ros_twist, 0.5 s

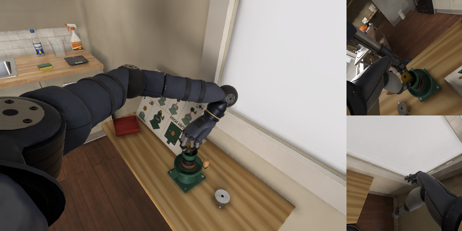R 547 17 549, 0 0 -100, 100 0 0, 96, tips 15 -12 123, 21 106 124, 4 106 125, -13 107 122, -28 104 102. L 442 430 179, 0 0 -100, 98 19 0, 24, tips 15 -28 124, 24 -67 125, 6 -66 125, -10 -40 62, -21 -39 56. Camera 195 12 661, 30 75 -59, 94 -34 5

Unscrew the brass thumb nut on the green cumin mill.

right_twist: {linear: {x: 0.000, y: 0.000, z: 0.000}, angular: {x: 0.00, y: 0.00, z: 0.00}}
right_gripper: {position: 0.096}
right_thumb: {thumb_x: 0.000, thumb_y: 0.000, thumb_z: 0.000}
right_index: {index_x: 0.000, index_y: 0.000, index_z: 0.000}
right_middle: {middle_x: 0.000, middle_y: 0.000, middle_z: 0.000}
right_ring: {ring_x: 0.000, ring_y: 0.000, ring_z: 0.000}
right_little: {little_x: 0.000, little_y: 0.000, little_z: 0.000}
left_twist: {linear: {x: -0.001, y: 0.000, z: -0.001}, angular: {x: 0.00, y: -0.01, z: 1.95}}
left_gripper: {position: 0.008}
left_thumb: {thumb_x: 0.000, thumb_y: -0.003, thumb_z: -0.002}
left_index: {index_x: 0.000, index_y: 0.003, index_z: -0.001}
left_middle: {middle_x: 0.000, middle_y: 0.000, middle_z: 0.000}
left_ring: {ring_x: 0.000, ring_y: -0.001, ring_z: -0.006}
left_little: {little_x: -0.002, little_y: -0.002, little_z: -0.007}
